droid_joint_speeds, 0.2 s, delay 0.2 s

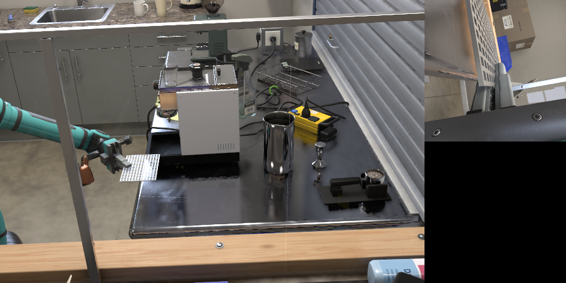R joints -23 -11 136 -92 87 -146, 535 -38 76, 46 -89 -1, 0 0 100, 3. Base. Camera 567 -1562 959, 15 87 -47, 98 -19 -5

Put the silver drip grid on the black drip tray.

[-0.09, 0.04, -0.05, 0.04, 0.05, -0.01, 1.00, 0.000, 0.000, 0.00]
